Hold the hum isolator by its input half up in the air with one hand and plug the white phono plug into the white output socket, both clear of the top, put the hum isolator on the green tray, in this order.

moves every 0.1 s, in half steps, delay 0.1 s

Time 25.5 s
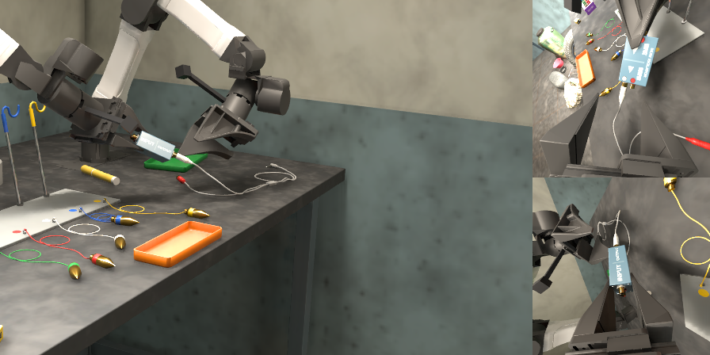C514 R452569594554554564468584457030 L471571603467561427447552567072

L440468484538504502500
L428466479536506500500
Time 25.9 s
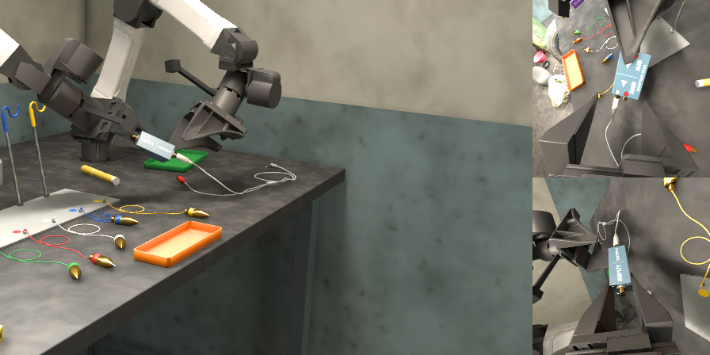C514 R452569595554554564468584457030 L464569601463569438448541575072

L443496474518502498500
L452500479512504497500
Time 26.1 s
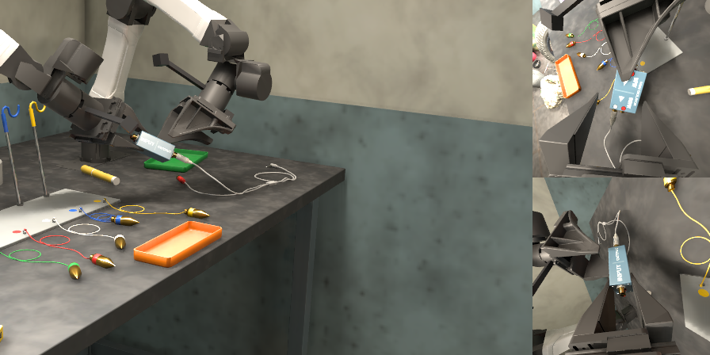C514 R452569595554554564468584457030 L459568598462572442450536579072

L462500486508504497500
L479498492504502496500
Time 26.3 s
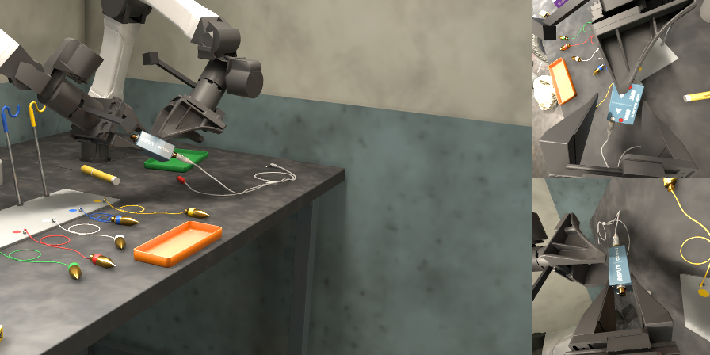C514 R452569595554554564468584457030 L454568596460574445451534581072

hold
L494498501502500496500
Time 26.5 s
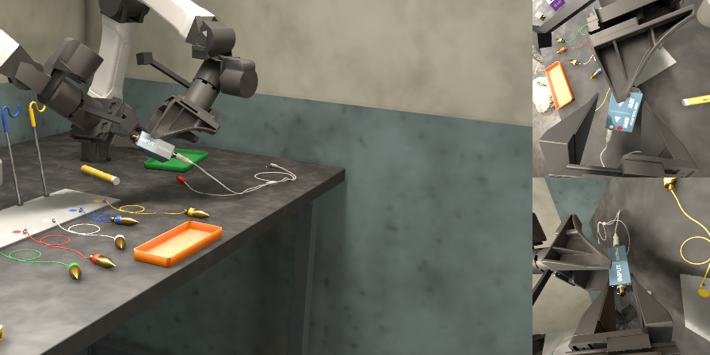C514 R452569595554554564467584457030 L452568595460574447452533582072

hold
L496498502502500496460
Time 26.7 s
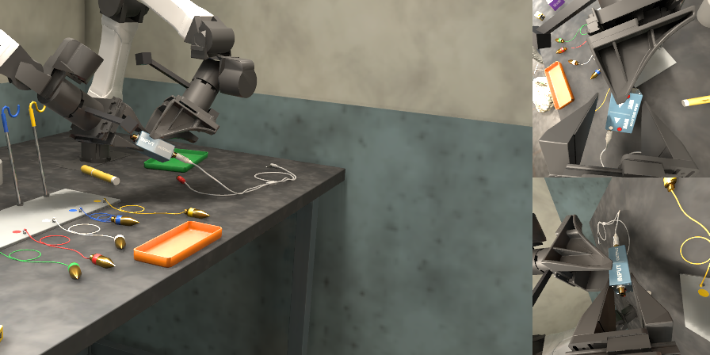C514 R452569595554554564467584457030 L452568595460574447452533582072

L496498502502500496460
L496498502502500496460
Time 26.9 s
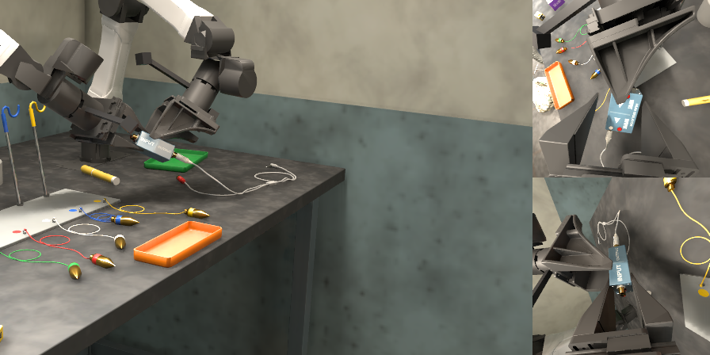C514 R452569595554554564467584457030 L452568595460574447452533582061

L496496500500500496460
L498492498498500496490
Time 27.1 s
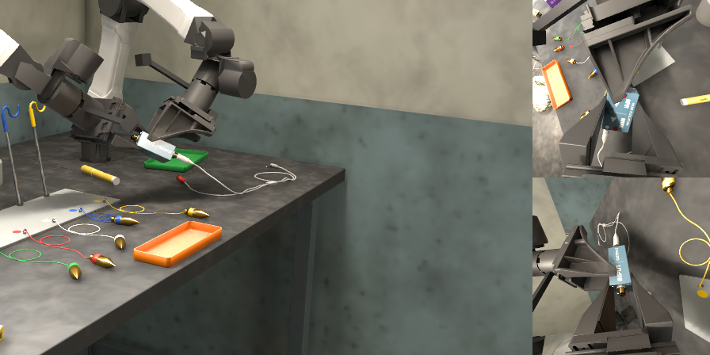C514 R452569594555554564467584457030 L452568596460575448452531582044

L498492498498500496490
L498492498498500496490
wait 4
R501478508503496492532
hold
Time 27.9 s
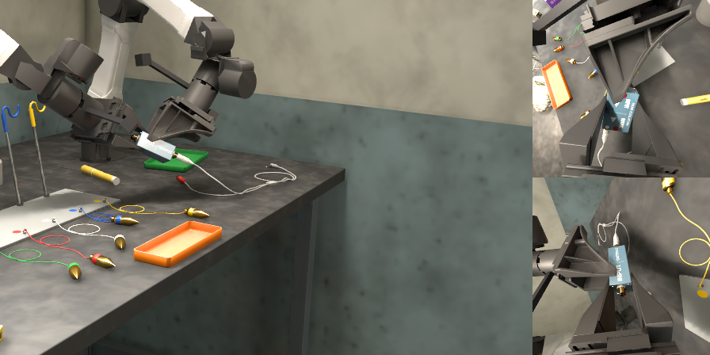C514 R452569594555554564467584457034 L452568596460575448452531582044

hold
R499480508503496494500 L496492498
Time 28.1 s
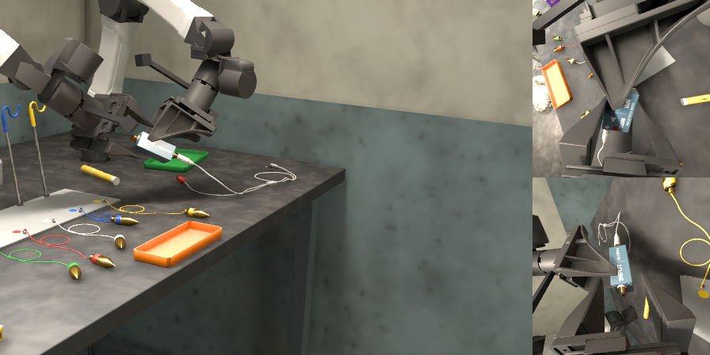C514 R452569594555554564468584457062 L452569596460575448452532582044

L496492498498502496500
L494492501495504494500
L498508516497508494500
L506534542502512496500
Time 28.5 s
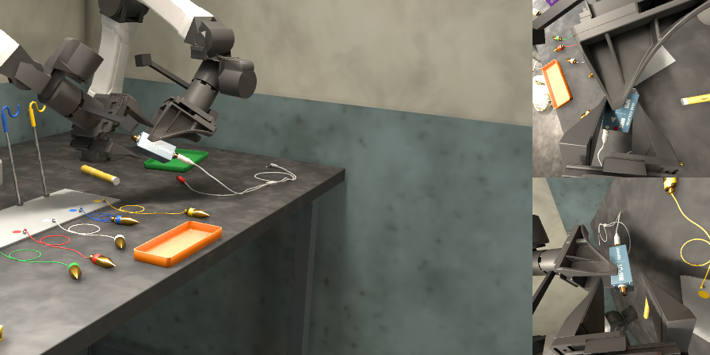C514 R452569594555554564468584457062 L452569596460576448453532582044

L519538572503516486500
L538522599501518470500
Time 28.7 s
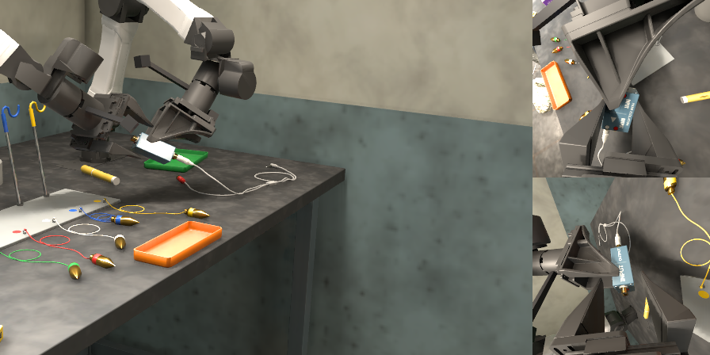C514 R452569594555554564468584457062 L452570598460576448455533583044

L548496620501520452500
L545466628500522438500
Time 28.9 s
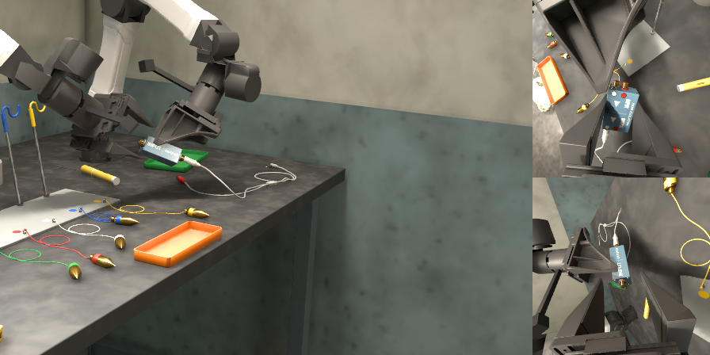C514 R452569594555554564468584457062 L456572604463578450458534584044

L533438631502526423500
L520424637510530417500
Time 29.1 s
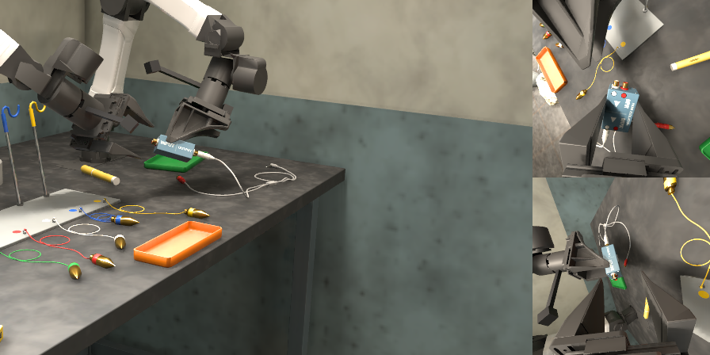C514 R452569594555554564468584457062 L461571613473583451466540585044

R499480506 L507436646520532420500
L498460661533532430500
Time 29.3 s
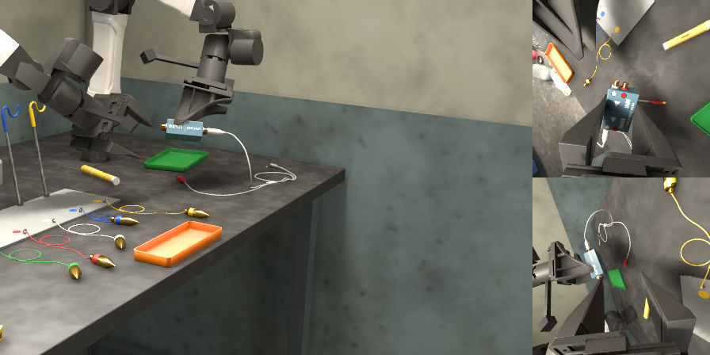C514 R452569594555554564468584457062 L463564621490587451479546586044

L491486672544532443500
L484510679554530456500
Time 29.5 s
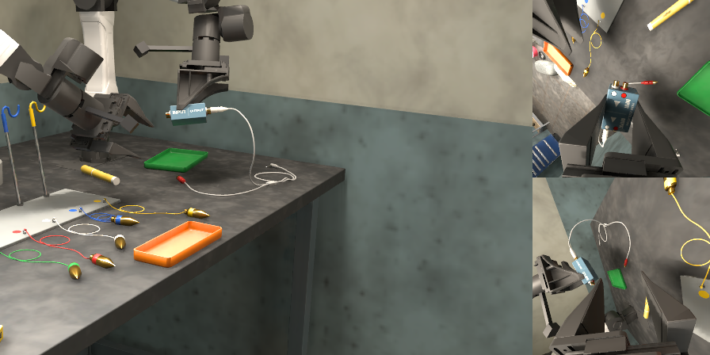C514 R452569594555554564468584457062 L464560631504590456492544590044

L478526679559532472500
L470540678561532486500
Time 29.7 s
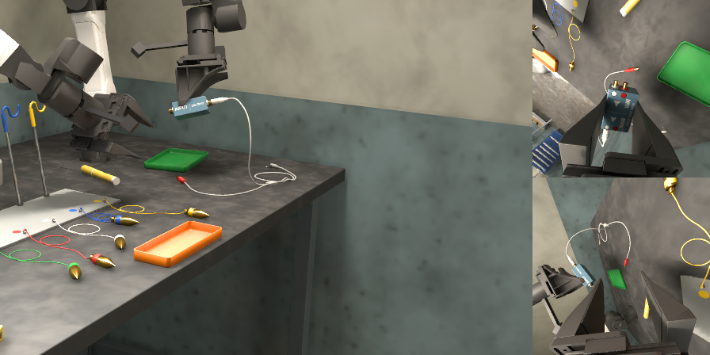C514 R452569594555554564468584457062 L464560643513593466500534594044

L467550670559534502500
L462562661556534516500
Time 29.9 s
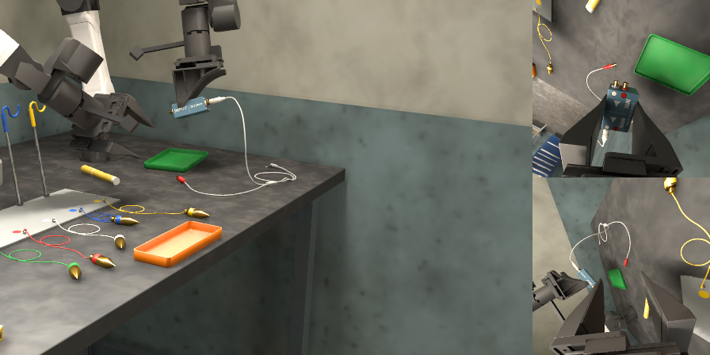C514 R452569594555554564468584457062 L462563655515596478506521598044

L464572644549532525500
L473582625541528530500
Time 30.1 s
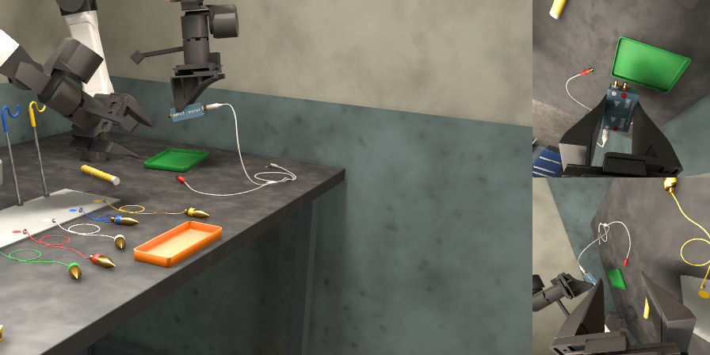C514 R452569594555554564468584457062 L460567666511599490510509599044

L480592601529520529500
L487596570518512522500
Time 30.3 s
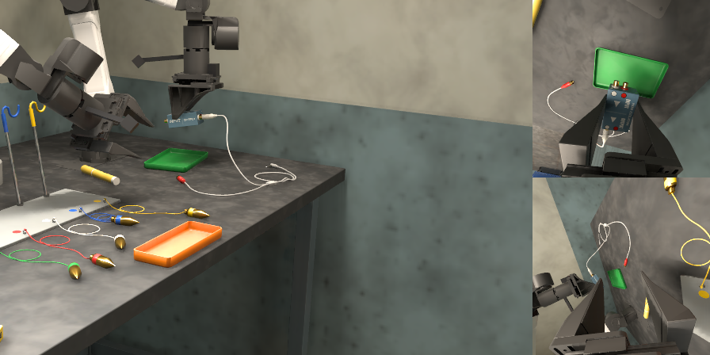C514 R452569594555554564468584457062 L457573674502600498515501599044

L488582541510506515500
L484560520503502512500
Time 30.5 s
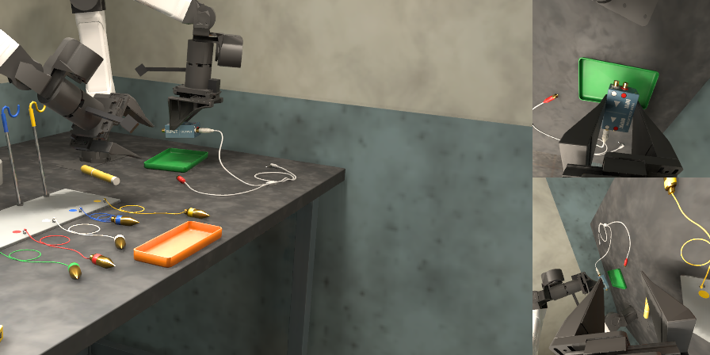C514 R452569594555554564468584457062 L455580679494600502517499599044

L485536508501500508500
hold
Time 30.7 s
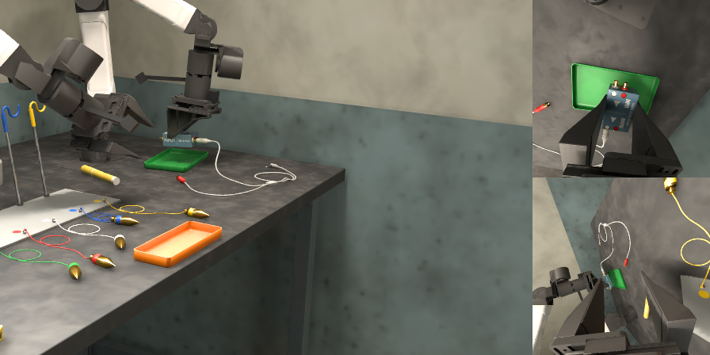C514 R452569594555554564468584457062 L454584680491600503517499598044

hold
hold
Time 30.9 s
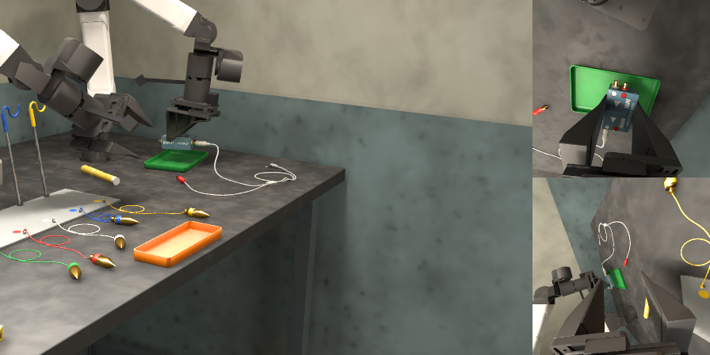C514 R452569594555554564468584457062 L453585680491600502517499599044

L494506505
L498514496498496498500
L502528480495492494500
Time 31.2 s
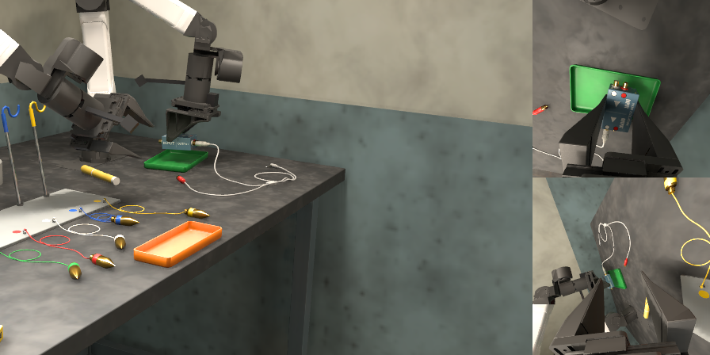C514 R452569594555554564468584457062 L453585680491600502517499599044

L503542474493490493500
L502550476494492497500
